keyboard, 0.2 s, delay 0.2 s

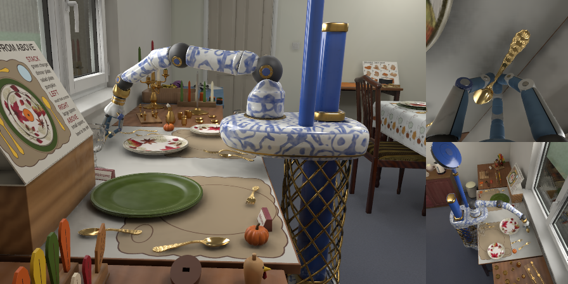R -466 408 1671, -34 94 0, -94 -34 0, 3, tips 0 -13 147, 7 5 146, -5 5 146. Base. Camera 457, 0 25 97, 100 -2 0

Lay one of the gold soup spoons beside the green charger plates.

> d2 r6 x3 middle -1 0 1
